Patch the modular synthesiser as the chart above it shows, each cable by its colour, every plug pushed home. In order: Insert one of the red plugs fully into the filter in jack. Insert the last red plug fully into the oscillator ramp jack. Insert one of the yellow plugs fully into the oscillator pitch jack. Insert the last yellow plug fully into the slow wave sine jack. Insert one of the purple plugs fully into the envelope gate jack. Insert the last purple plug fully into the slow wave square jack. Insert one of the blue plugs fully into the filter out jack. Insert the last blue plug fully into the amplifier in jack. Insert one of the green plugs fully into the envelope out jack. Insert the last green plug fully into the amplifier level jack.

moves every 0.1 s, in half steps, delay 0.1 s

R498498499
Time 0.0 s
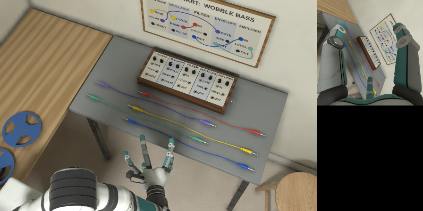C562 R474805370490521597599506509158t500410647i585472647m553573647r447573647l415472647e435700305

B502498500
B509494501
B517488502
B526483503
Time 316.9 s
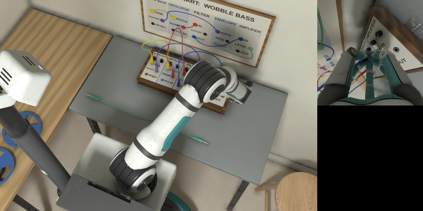C562 R550856472483573567423532445005t500484645i507494640m505506640r494505640l483499645e517726392

R498506499
R499506498
R499506498
R501508498
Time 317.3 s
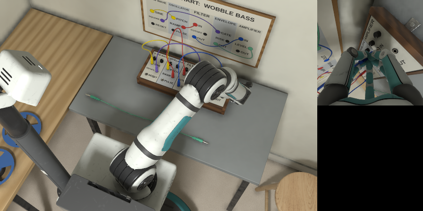C562 R550858472483573567423532445005t500484645i507494640m505506640r494505640l483499645e518727392

R500508500
R499508498t499515491
R499510498t499515491
R499510498t499515491
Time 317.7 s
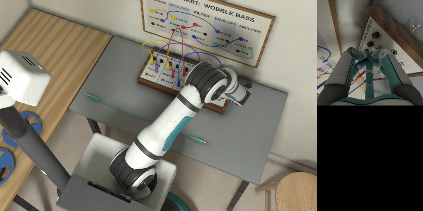C562 R550859472483572567423533445005t500483645i506494640m505506640r494505640l483498645e518729393

Rt499515491
Rt499515491
Rt499515491
Rt499512492i492506494m494493494r507494494l521493489
R498502499t500505497i497502498m498497498r503498498l508498497
R498502501t500499500i501500500m500501500r500501500l500499500
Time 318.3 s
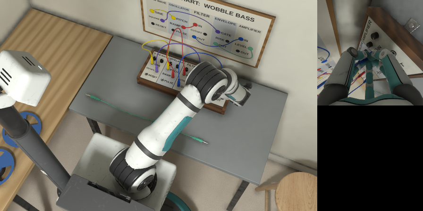C562 R550860472483572567423533445005t500483645i506494640m505506640r494505640l483498645e519729393

R497500503
R496500505498498499500t500499500i501500500m500501500r500501500l500499500
R496494505489488488500i501500500r500501500l500498500
R496488505480474475500t500497500i502500500m501501500r499502500l498498500
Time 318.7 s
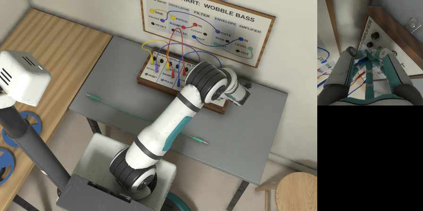C562 R550861473482573566424532444009t500482645i508493641m506507641r493506641l481499645e518730394

R498484506474462467500i502500500m501502500r499502500l498497500
R499482504471458464500t500498499m501501499l499499499
R499482502474466469500i501500499
R499486502482474478500t500501500
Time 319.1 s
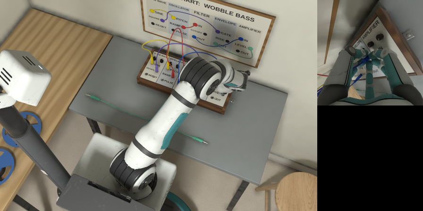C562 R550858473485586548448535422014t500479645i511493641m507509641r492508641l479497645e513726396

R500492500489484486500t500501500
hold
Ri499500500
hold
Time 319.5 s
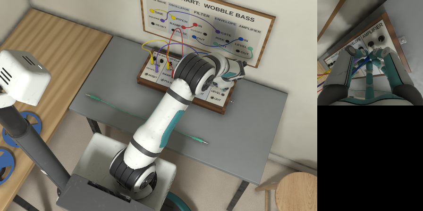C562 R550857474490592539462532413013t500479645i511493640m507509640r491508641l479497644e510724398

Rt500498502i510500506m505508506r496509506l498496502
Rt500502502i507501506m503506506r498506506l501497502
Ri505501505m502504505r499504505
Rt500505500i499501502m499499502r502499502l503500501
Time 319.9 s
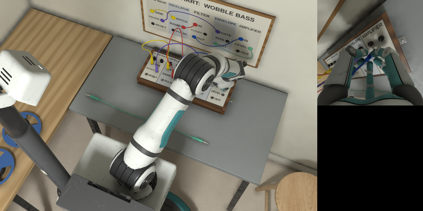C562 R550857474490592539462532413022t500479647i518494646m511515646r489514646l479494646e510724398

Rt500506499i496501500m498497500r503497500l504501500
Rt500505500i495502500m497496500r503496500l505501500
Rt500505500i495502500m497496500r503495500l505501500
Rt500499500i495502500m497496500r503496500l505501500
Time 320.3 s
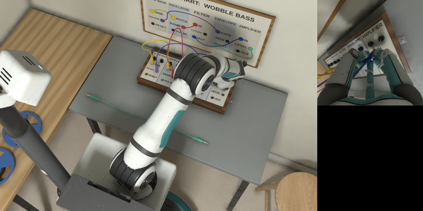C562 R550857474490592539462532413014t500485647i514495647m509512647r492512647l483495647e510724398

Ri495502500m497496500r504495500l505502500
Ri500500499m496495499r501499499l505502499
Rt500506497i491503495m495493495r506492495l508503496
Rt500522487i471510477m483476477r519475476l528509478
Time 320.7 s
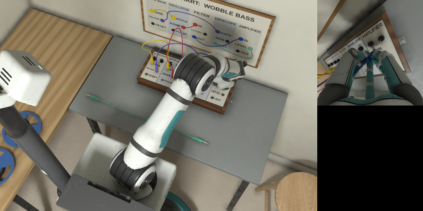C562 R550857474490592539462532413010t500483647i513495648m507509648r493509648l487495647e510724397

Rt500530479i461513464m477469463r524467463l537513465
Rm478470466r523469464l536512466
Rt500527480i464513467r523470465l536510467
R498498499l537508467
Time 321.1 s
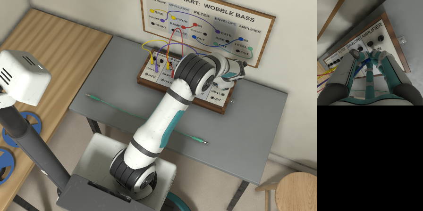C562 R550857473490592538462532413004t500487646i509496646m505507645r494506646l488498646e510724398

R498500499t500530476i462513461m477468461r525468459l540509460
R498506499501500498500t500533472i459514455m475466455r527465453l543510454
R498514499499500496500t500536467i456515448m474464448r528464446l545512447
R498520501497500495500t500536468i457515450m474464449r528464448
R496526501495500494500i458515451m474465450
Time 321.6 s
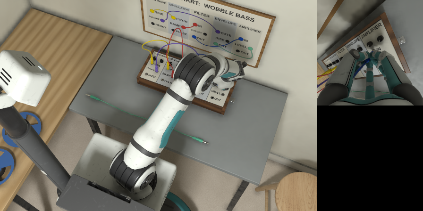C562 R551858473492592538462532413003t500487646i508496644m504506645r494506645l488497646e510725398

R494532505497500495500i458516449m475465449r528465448l544511449
R495538503499500498500
R498532501
R496528501
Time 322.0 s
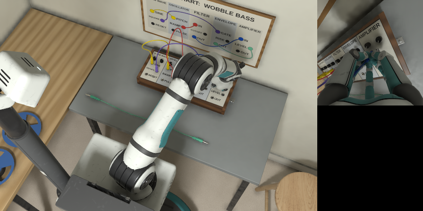C562 R551860473495593535464531412003t500486646i507495644m504505644r494505645l488497646e509726400

hold
hold
R498520501
R498514501
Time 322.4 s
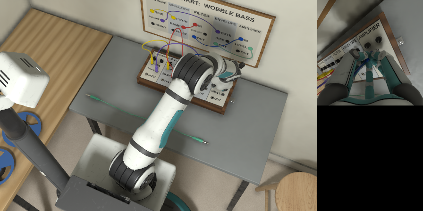C562 R551861473496593536464532412003t500486646i507495644m503505644r494504644l488497646e509726400

R498512501
hold
hold
R498506499t500523485i472511476m483477476r519476476l530509476
R499500498500500500500t500502498i497501498m498497498r502497498l504501498
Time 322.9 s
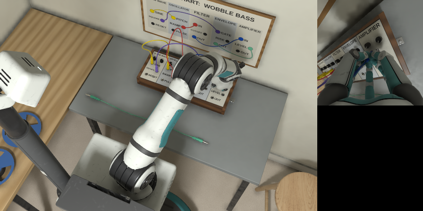C562 R551860473495593535464531412003t500486646i507495644m504505644r494504645l488497646e509726400

R499500496t500499500i501500500m500501500r499500500l499500500
R499500496i501500500m500501500r500501500
R499498496t500500499i501501500r500500499
R499496496i501501499m500500499r500501499l501500499
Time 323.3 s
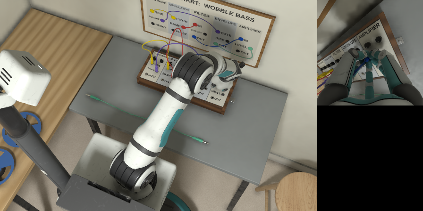C562 R551860473495594535464531412008t500483647i509493645m506507645r492506645l485496647e509725399

R500486492t500497499i504500499m501503499r498503499l498499499
R500476487t500493499i511499500m506509500r495510500l495498499
R502464478t500488499i514498501m508513501r493513501l491497499
R503456468501500498500t500486499i514498502m509513502r492514502l490496500
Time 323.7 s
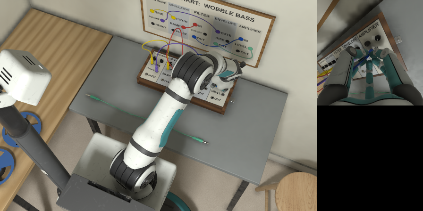C562 R551857472495593535464531412019t500477646i515493644m508511644r490511644l482495646e508723398

R499462446506502487500t500493500i510498502m507509502
R493472425510504474500t500500501m504505501
R483482418504502466500
R469490422494496465500
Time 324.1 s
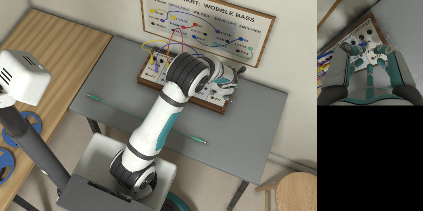C562 R551849459508592539467540415042t500469646i527491646m516522646r483523646l473492646e504713390

R458498429487494467500
R461500442486494471500t500501500
R469502457486492477500
R475504465486494483500
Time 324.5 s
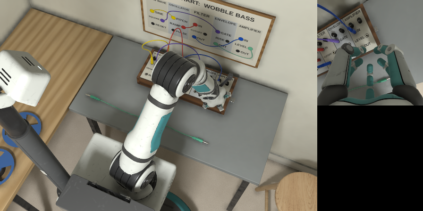C562 R544848445528590532480539410042t500471647i527491647m517523646r483523646l473492646e494704385

R479504467484494485500
R479502467482494484500
R468502459474490482500
R462502451467486478500
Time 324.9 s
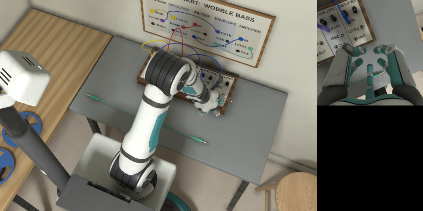C562 R539849438538590523489529405041t500471647i527491647m517523646r483523646l473491646e489702385

R459504448463484478500
R463504449460486482500
R464504452458486486500
R466506454458486487500
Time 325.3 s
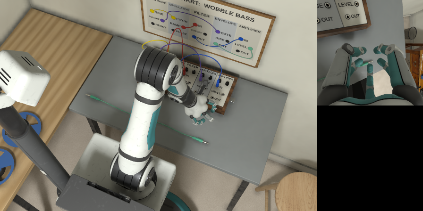C562 R531849427550587502502501400041t500471647i527491647m517523646r483523646l473491646e483701388

R468508455457488489500
R471510458456490493500
R474514461455492497500
R478520462456494500500
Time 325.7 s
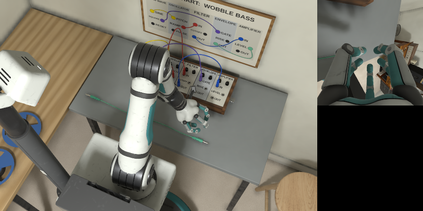C562 R524851417556580479510469406041t500471647i527491647m517523646r483523646l473491646e478704394

R484526468462498501500
R491528474472500502500
R496520484483500501500
R499510489
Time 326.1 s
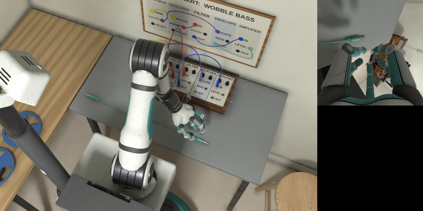C562 R521856410556573461512446417041t500471647i527491647m517523646r483523646l473491646e477712404

R500504494498502499500
hold
hold
hold
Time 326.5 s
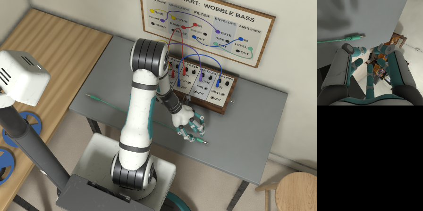C562 R520857410556572459511444418041t500471647i527491647m517523646r483523646l473491646e478715406

hold
hold
R503500497
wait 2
R502500499
R510514501499500502500
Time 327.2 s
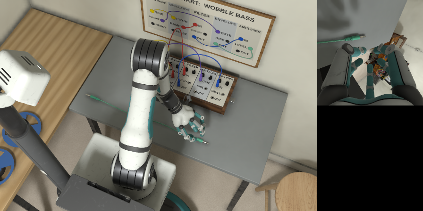C562 R521858410556572459511444418041t500471647i527491647m517523646r483523646l473491646e478715406

R518534503
R520556504
R518570503
R511564499
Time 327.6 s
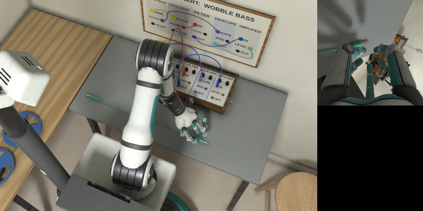C562 R524867411555572458511444418041t500471647i527491647m517523646r483523646l473491646e481721411

R505548497
R501530498
R501516498
R501506498
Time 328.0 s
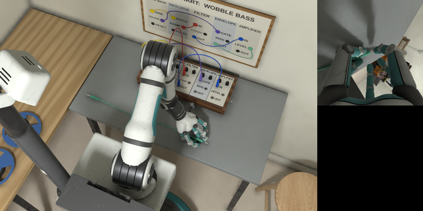C562 R525876411555572458511444418041t500472646i527491647m517523646r483523646l473492646e484731417

R501502498
Rt500497501l499498501
hold
Rt500499501i499501500m499499500r501499500l500498501
R501506498t500503501i495502500m497496500r503496500l504500501
R501512498t500507501i492503500m495493500r505494500l507501501
R501512496t500509501i490504500m494491500r507492500l509501501
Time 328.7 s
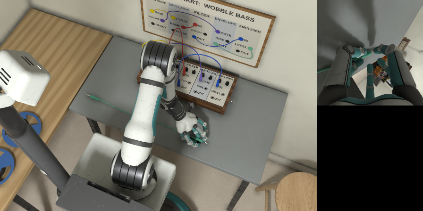C562 R525877411555572459512444418037t500475646i526491647m516522646r483522646l475494646e484732417

R502512494t500508501i489504500m493491500r507491500l509500501
Rt500504501i489503500m494491500r507490500l510499501
R502508492t500503501i494502500m497495500r503495500l507496500
Ri497501499m498498499r502497499l507495499
